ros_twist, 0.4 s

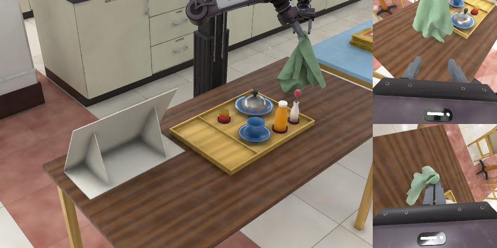R 470 -28 307, 56 28 -78, 81 -37 45, 2. L 321 193 216, 50 -64 -59, -80 -60 -3, 59. Base. Camera 1528 -1578 1062, -63 54 -56, 65 76 -1

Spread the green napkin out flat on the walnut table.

right_twist: {linear: {x: 0.010, y: 0.078, z: 0.160}, angular: {x: 0.50, y: -0.09, z: -0.32}}
right_gripper: {position: 0.000}
left_twist: {linear: {x: 0.039, y: 0.062, z: 0.061}, angular: {x: -0.37, y: -0.21, z: 0.14}}
left_gripper: {position: 0.059}
cmd_vel: {linear: {x: 0.000, y: 0.000}, angular: {z: 0.000}}
